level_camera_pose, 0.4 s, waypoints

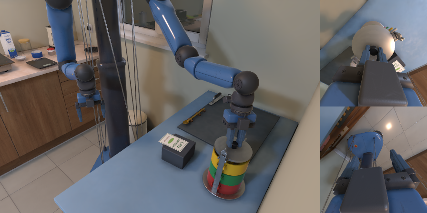R -305 577 815, 0 100 0, -93 0 -37, 94. L 278 501 564, 1 99 -14, -100 0 -4, 25. Base. Camera 716, 1 53 85, 100 -3 0
R424644454500600500407500463094 L570625391501599486400500496025 B500500500

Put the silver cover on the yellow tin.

L569629391501599485400500495015
